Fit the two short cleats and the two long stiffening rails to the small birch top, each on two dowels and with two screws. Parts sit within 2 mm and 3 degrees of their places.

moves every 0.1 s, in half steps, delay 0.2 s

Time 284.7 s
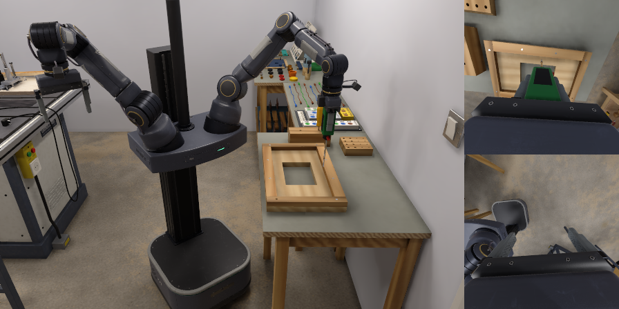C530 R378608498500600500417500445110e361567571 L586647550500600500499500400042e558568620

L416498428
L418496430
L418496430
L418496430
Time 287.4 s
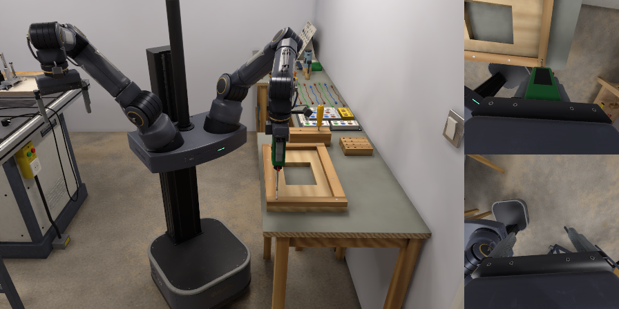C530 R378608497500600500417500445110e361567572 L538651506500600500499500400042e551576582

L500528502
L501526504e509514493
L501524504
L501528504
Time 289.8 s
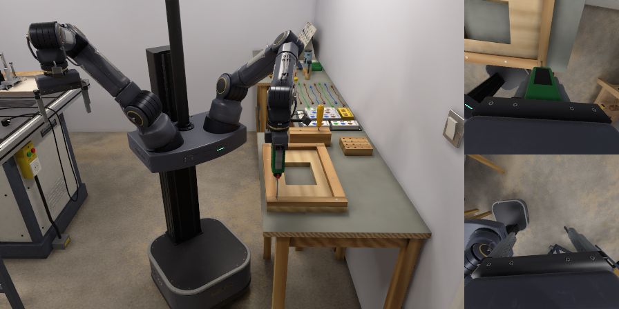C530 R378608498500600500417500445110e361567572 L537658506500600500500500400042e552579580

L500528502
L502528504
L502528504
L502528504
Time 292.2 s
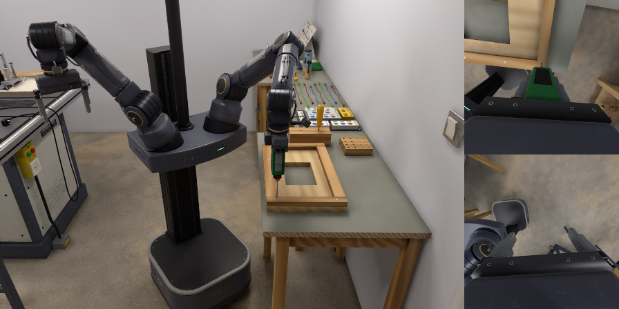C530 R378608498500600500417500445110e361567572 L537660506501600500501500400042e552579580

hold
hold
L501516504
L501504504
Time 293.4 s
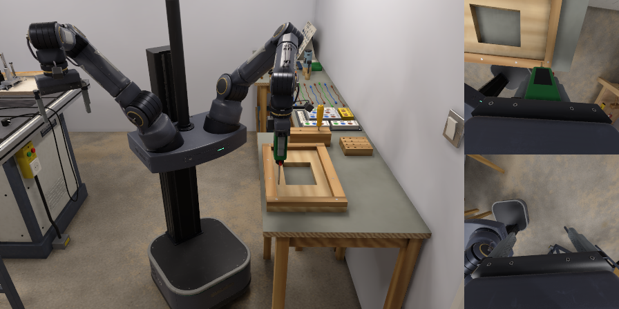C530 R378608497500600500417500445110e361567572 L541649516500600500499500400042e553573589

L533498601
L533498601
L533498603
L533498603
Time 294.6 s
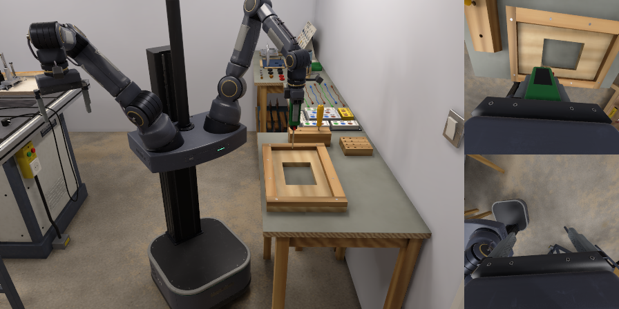C530 R378608498500600500417500445110e361567571 L562648581500600499499499400042e528552638

L533498601
L533498603
L533498599
L533498599
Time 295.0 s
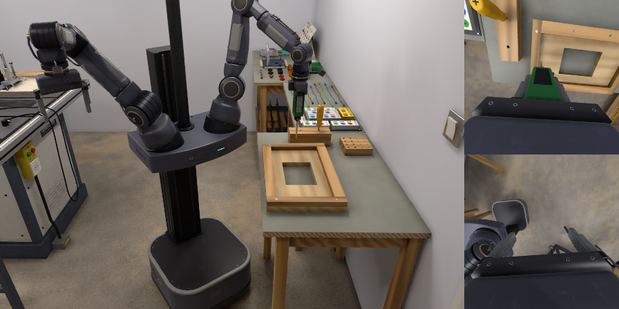C530 R378608498500600500417500445110e361567571 L570648602500600499499499400042e515549640

L532500595
L529500587
L523502566
L516504542
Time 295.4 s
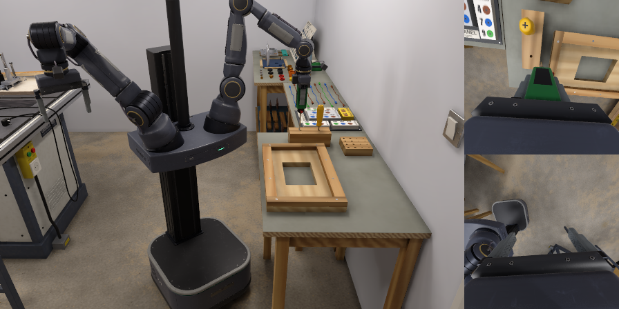C530 R378608498500600500417500445110e361567571 L576648621500600499499499400042e512548639

L507502519
hold
hold
L500498500
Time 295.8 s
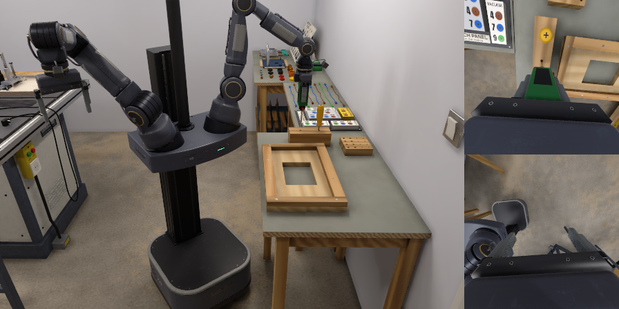C530 R378608498500600500417500445110e361567571 L579649631500600500499500400042e514548639

L500500500
L500508500
L502516500
L502520500
L500518500
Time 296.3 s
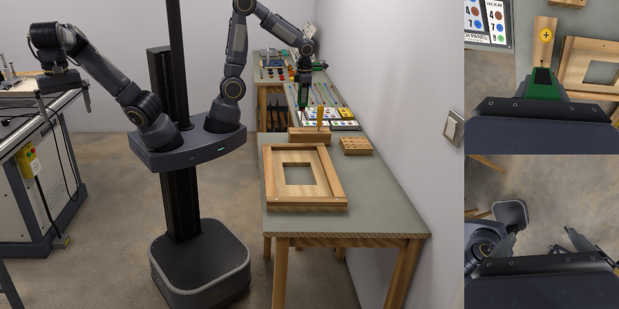C530 R378608498500600500417500445110e361567571 L579651631500600500499500400042e514549639

L500522500
L500528500
L500536502
L500542502
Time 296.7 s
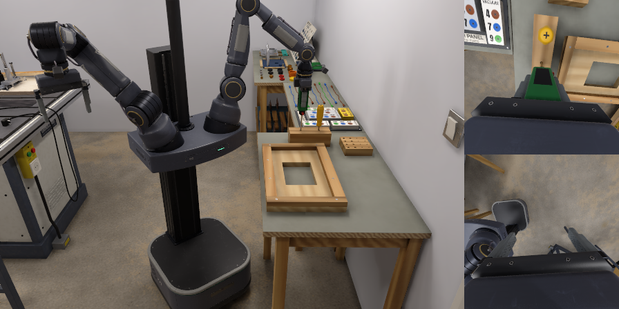C530 R378608498500600500417500445110e361567571 L579656631500600500499500400042e518549639

L500542500
L500536500
L500528500
L500520500
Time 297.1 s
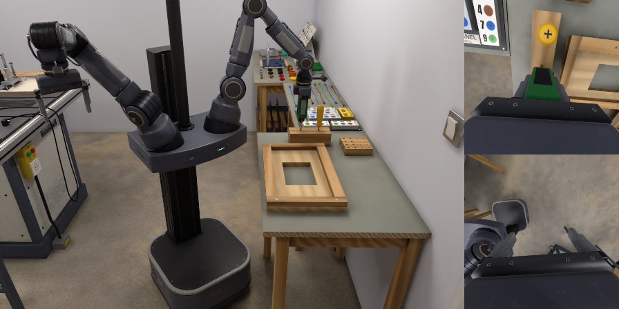C530 R378608498500600500417500445110e361567571 L579665631500600500499500400042e524551639

L500510500
hold
hold
hold
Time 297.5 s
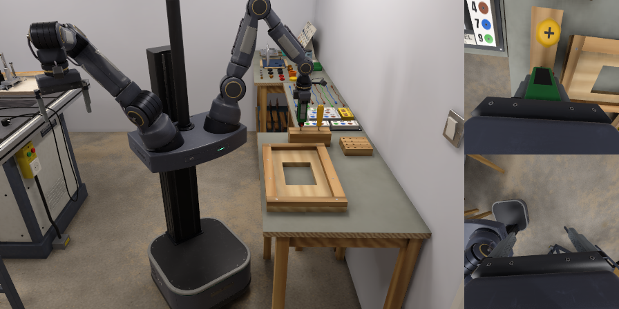C530 R378608498500600500417500445110e361567571 L580669631500600500499500400042e528552639

hold
hold
hold
L500498498
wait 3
L500500500500500500510
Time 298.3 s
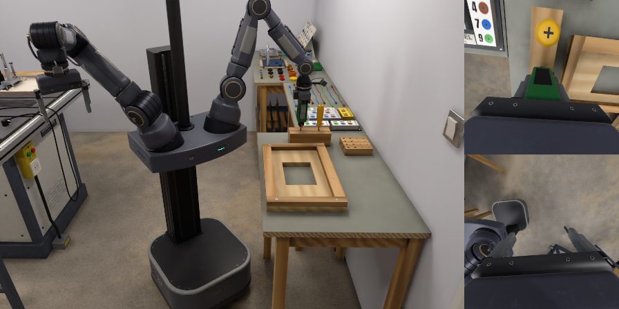C530 R378608498500600500417500445110e361567571 L580669630500600500499500400042e528552639

L500500500500500500506
L500498500
hold
hold
hold
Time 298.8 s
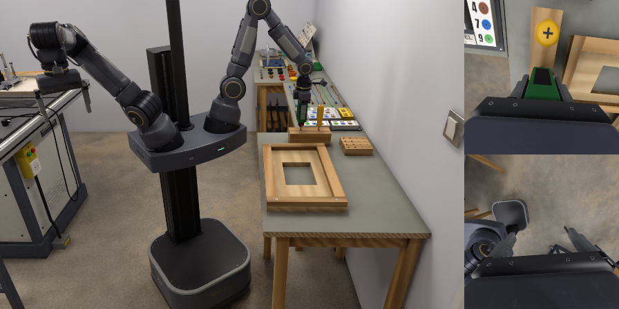C530 R378608498500600500417500445110e361567572 L580669630500600500499500400052e528552639

L498488500
L498470500
L500444500
L500420500
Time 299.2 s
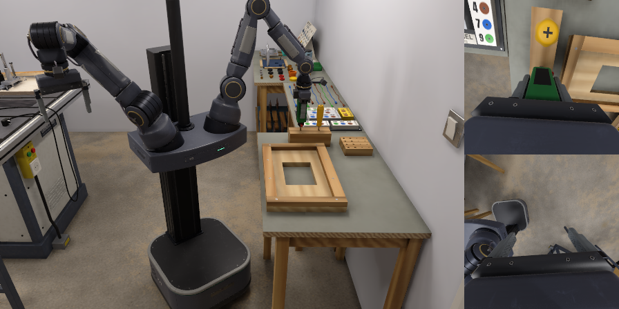C530 R378608498500600500417500445110e361567572 L579668630500600500499500400048e527552639

L500404502e436484492
L498398502
L474414499
L434446492
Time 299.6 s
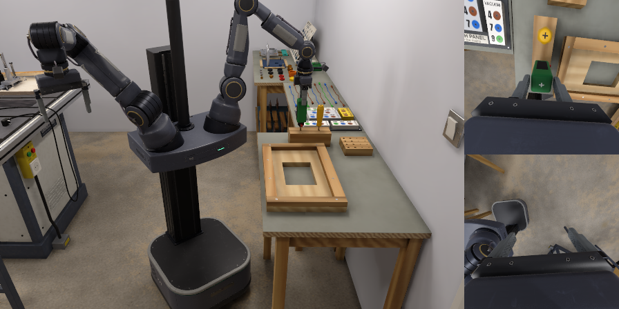C530 R378608498500600500417500445110e361567572 L579650630501600500499500400048e516549638

L408472492
L402486493
L416494493
L433498495
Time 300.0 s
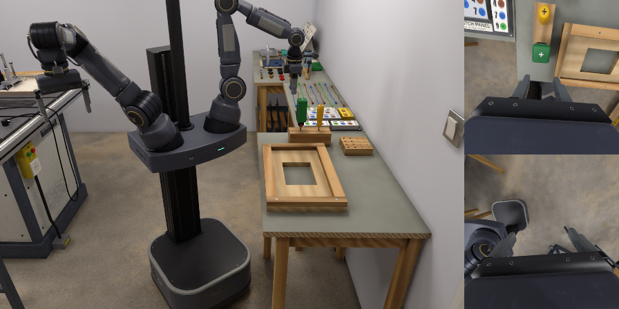C530 R378608498500600500417500445110e361567572 L565639629501600500499500400048e497547636

L461500497
L484500500
L498500500
hold
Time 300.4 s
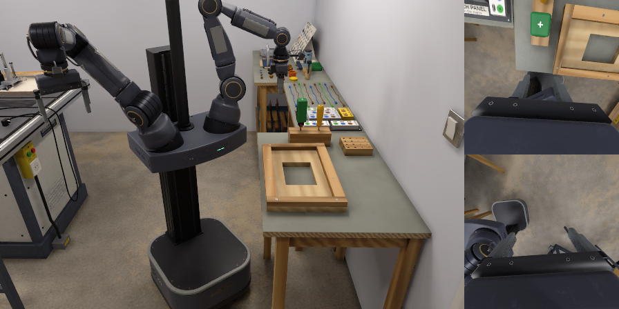C530 R378608498500600500417500445110e361567572 L552638628501600500499500400048e481549635

hold
hold
hold
hold
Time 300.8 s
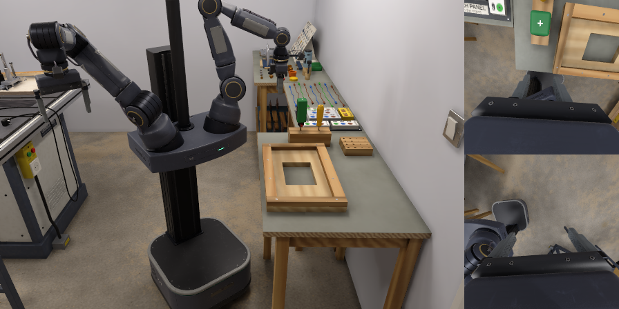C530 R378608498500600500417500445110e361567572 L552638628500600500499500400048e481549635

hold
hold
hold
hold
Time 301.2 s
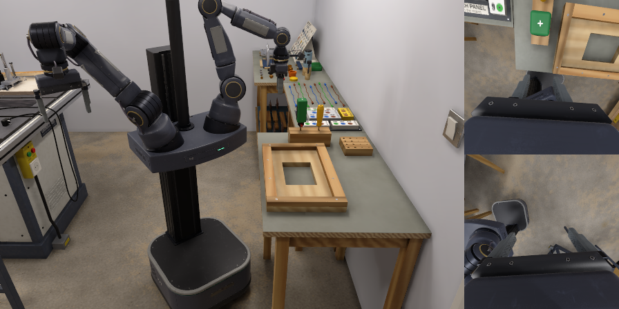C530 R378608498500600500417500445110e361567572 L552638628500600500499500400048e481549635

hold
hold
hold
hold
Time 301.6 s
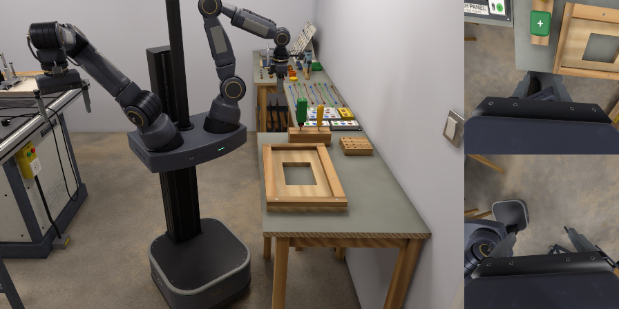C530 R378608498500600500417500445110e361567572 L552638628500600500499500400048e481549635

done
